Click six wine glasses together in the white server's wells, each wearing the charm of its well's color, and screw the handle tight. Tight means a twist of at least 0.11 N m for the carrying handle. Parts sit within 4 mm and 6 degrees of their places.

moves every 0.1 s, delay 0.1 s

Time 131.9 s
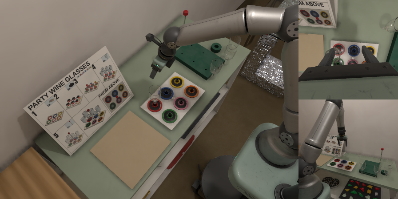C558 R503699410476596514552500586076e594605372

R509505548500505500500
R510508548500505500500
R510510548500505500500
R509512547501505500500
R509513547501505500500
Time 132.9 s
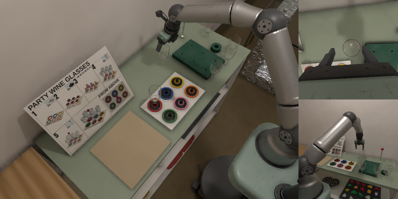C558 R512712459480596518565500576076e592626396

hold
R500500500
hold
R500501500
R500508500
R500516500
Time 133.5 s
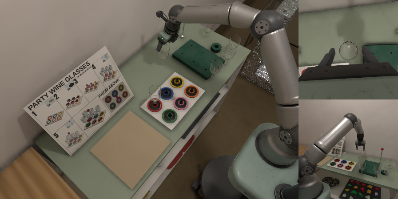C558 R512714461479596518566500575076e592629397

R500519500
R500517499
R500514499
R500511500
R500507501
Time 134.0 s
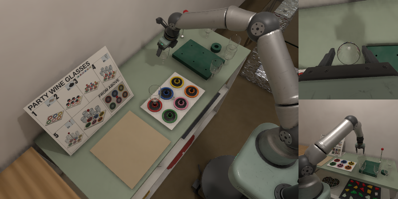C558 R512724461480596518566500575076e590632399

R500504501
hold
hold
R500500500500500500462
hold
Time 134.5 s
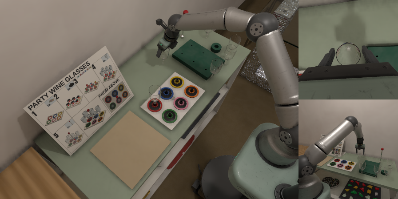C558 R512725461480596518566500575074e590633399

hold
hold
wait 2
R500489500
R502477497
R507469486500499500500
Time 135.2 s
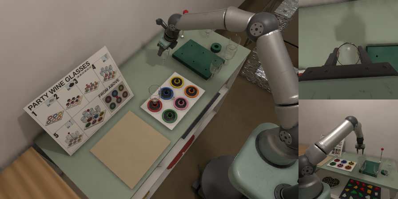C558 R512723461480596518566500575054e590632399

R513469473500497500500
R516476461500496500500e523466478
R517486453499495500500
R514492449499495500500
R511495446499495500500
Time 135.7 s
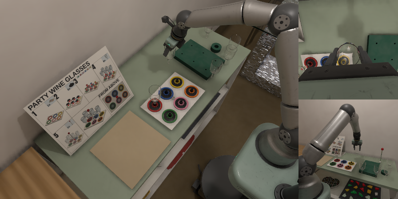C558 R519710445478596518561500579054e600615388

R507498445499494500500
R504499445499494500500
R501500445500494499500
R498501445500494499500
R495502446499494500500
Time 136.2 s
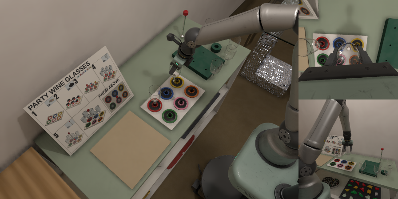C558 R523708414476596515552500585054e605602372

R492503446499495500500
R490503447500495500500
R488504448500495500500e493495484
R490504456500496500500
R493504467500497500500
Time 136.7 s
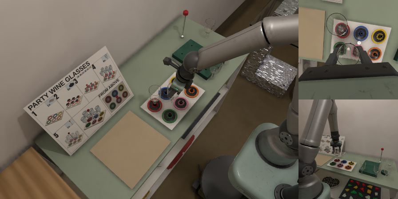C558 R519710384475596512544500590054e602597359

R496502481
hold
R500501500499500500500
hold
R500501500
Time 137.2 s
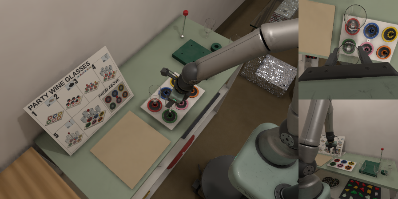C558 R517711375475596511541500591054e600596356

R500506500
R501512499
R501512499
R500509500
R500507500
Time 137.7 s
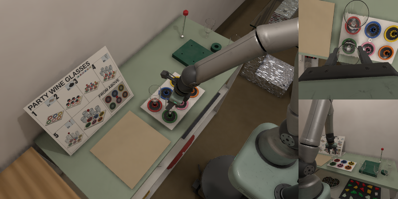C558 R517715375475596511541500591054e598597358

R500507500
R500507500
R500507500
R501506500
R501508500
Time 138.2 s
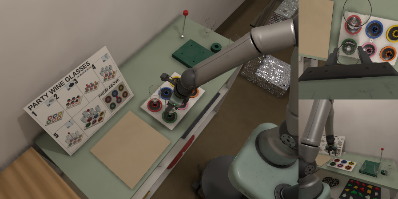C558 R517719375475596511541500591054e596599359

R500510500
R500512500
R501512500
R501511500
R502506500
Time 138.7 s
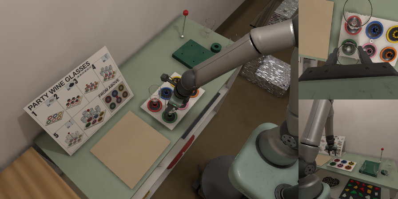C558 R517719375474596512541500591054e595599359

R502501500
R501498500
R500495500
R500495500
hold
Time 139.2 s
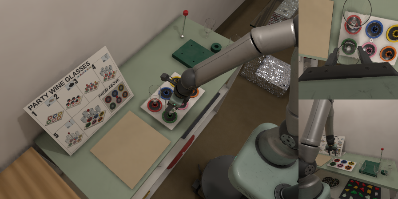C558 R517718375475596511541500591054e596599358

hold
hold
R500503500
R499506500
R499505500
R500503500500500500518
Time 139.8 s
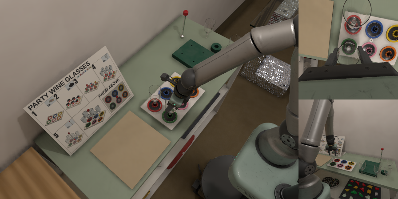C558 R517719375475596511541500591054e595599359

hold
hold
hold
hold
hold
R500486500
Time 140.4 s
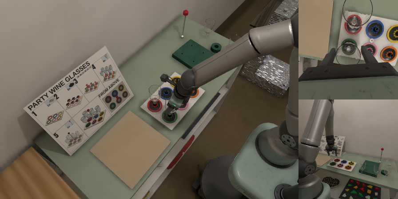C558 R517720375475596511541500591072e595599359

R501472501
R505464505500501500500
R510463510500503500504
R521473520500505500500
R531487530500506500500
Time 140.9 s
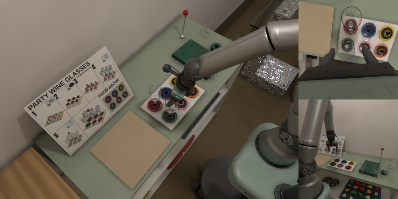C558 R519705377475596512543500590076e604594353

R535496536500507499500
R536499536500508499500e516497499
R536502535500508500500
R536503536500509500500
R535504535500509500500
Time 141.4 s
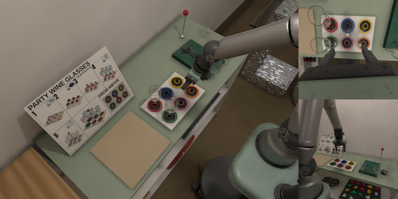C558 R538702396477596515555500583076e614592350

R536505535500509500500
R537506535500509500500
R536507535500509500500
R535508535500509499500
R535510535501508499500
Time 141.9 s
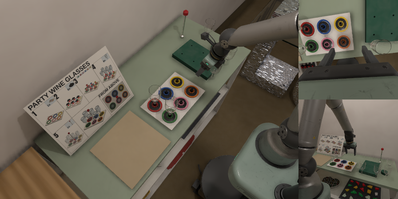C558 R558705416479596519569501573076e619592354

R535511534501508500500
R534512532500508500500
R527514526500506500500
R518514519500503500500e508508518
R510509510501502500500e506505511
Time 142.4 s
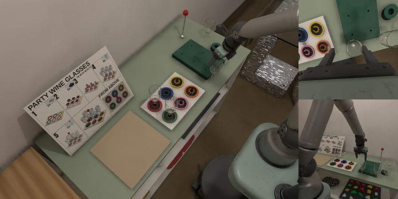C558 R576712434483596521579501562076e624596364

hold
hold
hold
R500508500
R500516500
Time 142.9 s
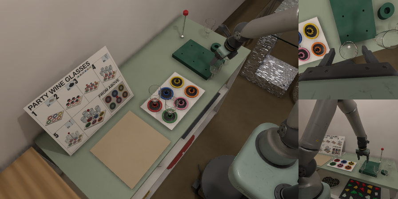C558 R579714436483596522580500560076e625597367

R500519500
R500518500
R500515500
R500511500
R500506499
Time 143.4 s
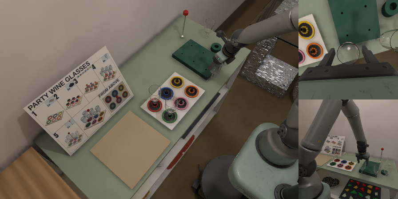C558 R579723436483596522580500560076e623600373

R500504500
hold
hold
R500500500500500500462
R500500500
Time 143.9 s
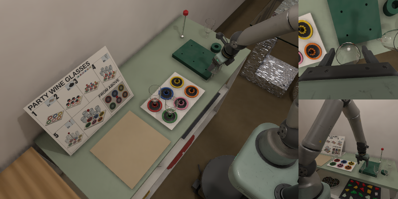C558 R579725436483596522580500560076e623601374

hold
hold
hold
hold
R500490500
R498478499
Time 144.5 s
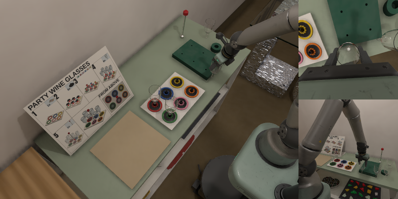C558 R579725436483596522580500560054e623601374

R489471495500498500500
R478470491499497500500
R466476485499496499500
R457485482500494500500
R453493481500494500500
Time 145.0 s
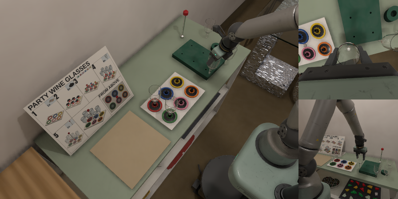C558 R570711432483596521577500564054e621596365

R453496480500494500500
R452498480500494501500
R453499480500493501500
R453500480500493500500e482506508
R453501480500494500500
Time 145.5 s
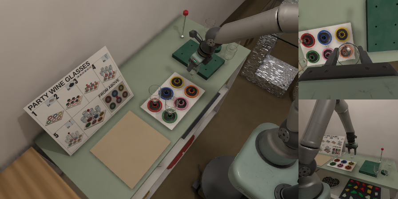C558 R543709421480596519569500573054e611597365

R453503481500495500500
R454504481500495500500
R461504483500495501500
R471504487
R485502493500499500500
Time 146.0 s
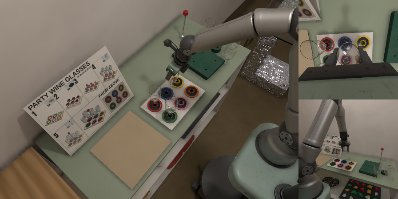C558 R518711410478596517561500579054e598602369

hold
hold
hold
R500507500
R500513501
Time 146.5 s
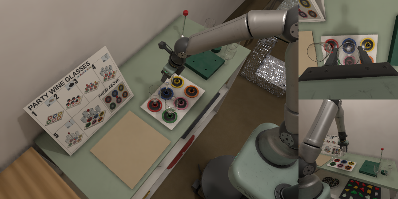C558 R514711408478596516560500580054e596603369

R500512500
R501508500
R501507500
R500507500
R500507500
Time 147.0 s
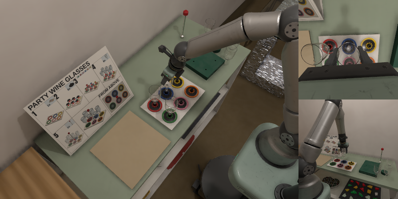C558 R515717408478596516560500580054e594605371

R500507500
R499507500
R500507500
R500510500
R500513500
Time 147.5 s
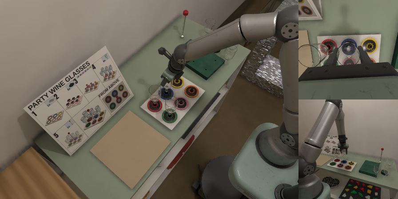C558 R514719408478596517560500580054e592606372

hold
R501511500
R501506500
R501501500
R501497500
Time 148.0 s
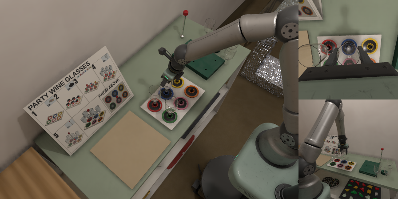C558 R514719408477596517560500580054e592606372

R500495500
R500495500
hold
hold
hold
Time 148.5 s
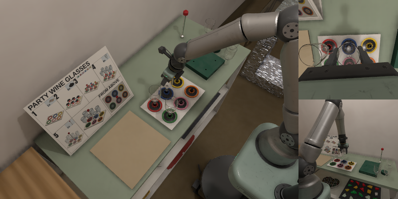C558 R515718408478596516560500580054e593605371

R500502500
R499505500
R499504500
R500502501500500500518
hold
hold
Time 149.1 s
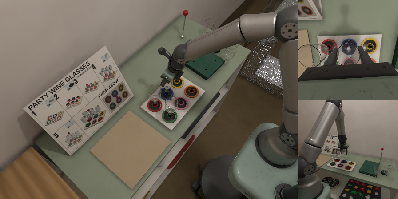C558 R514719408478596516560500580071e592606372

hold
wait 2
R500486500
R501471500e515491493
R507463503500501500500
R514463508500502500504
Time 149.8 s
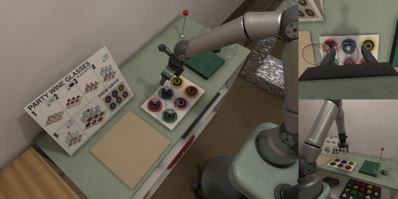C558 R514713408478596516560500580072e595604370

R526473516500504500500
R538486523500506500500
R544495526500506500500
R545499526500507500500
R545501526500507500500
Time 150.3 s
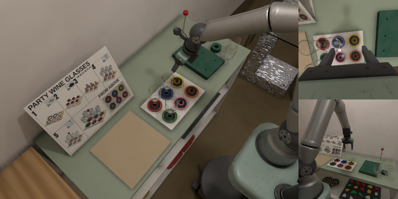C558 R531701418479596519566500575076e608598364

R544502527500508500500
R544504527500508500500
R544505527500508499500e516500505
R545505526500508499500
R545506526500508500500
